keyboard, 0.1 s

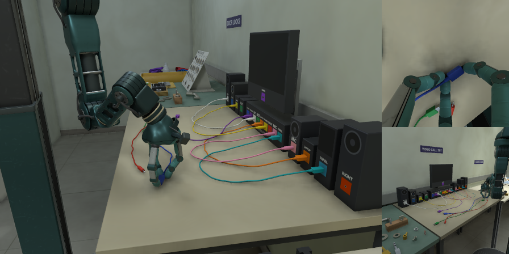R -84 343 672, -1 100 -3, -97 -2 -23, 26, tips 0 -10 153, 38 22 152, -8 5 153. Base. Camera 1210, -1 30 95, 100 3 0

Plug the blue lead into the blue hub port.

> x2
